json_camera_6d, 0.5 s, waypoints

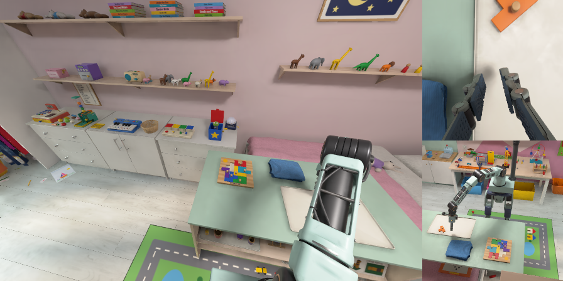R 633 277 816, 18 76 62, 13 61 -79, 26. Base. Camera 812, 0 -79 -61
{"arm": {"position": [0.633, 0.277, 0.816], "rotation": [0.974, -0.226, -0.011, 0.132, 0.605, -0.785], "gripper": 0.026}, "base": [0.000, 0.000, 0.000]}

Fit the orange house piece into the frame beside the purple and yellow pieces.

{"arm": {"position": [0.743, 0.327, 0.789], "rotation": [0.965, -0.254, -0.065, 0.106, 0.606, -0.788], "gripper": 0.026}, "base": [0.000, 0.000, 0.000]}
